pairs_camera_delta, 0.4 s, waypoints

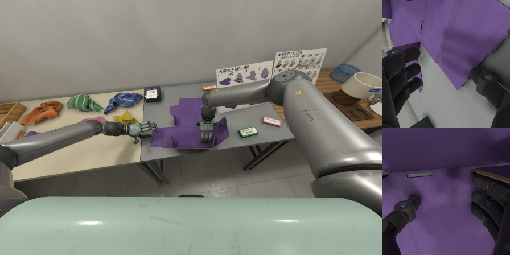R 89 42 832, 0 57 82, 1 82 -57, 66, tips 0 -43 145, 23 41 146, 0 41 146, -23 41 146. L -249 29 810, 71 10 70, -59 64 50, 64, tips 0 41 144, 23 -41 147, 0 -41 147, -23 -41 147. Base. Head 0 56. Camera 1552, 0 -56 -83

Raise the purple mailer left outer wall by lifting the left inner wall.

R: position x=+0 y=+9 z=+11 rotation rx=-0.1 ry=+0.4 rz=-0.2 grip=-15 thumb thumb_x=+0 thumb_y=+2 thumb_z=+1 index index_x=+0 index_y=+0 index_z=+1 middle middle_x=+0 middle_y=-2 middle_z=+0 ring ring_x=+0 ring_y=-8 ring_z=+0 | L: position x=+9 y=+0 z=+2 rotation rx=-0.1 ry=+0.1 rz=+0.0 grip=+3 thumb thumb_x=+0 thumb_y=+3 thumb_z=+1 index index_x=+0 index_y=-1 index_z=+0 middle middle_x=+0 middle_y=-1 middle_z=+0 ring ring_x=+0 ring_y=-1 ring_z=+0 | base forward=+0 left=+0 turn_left=+0.0
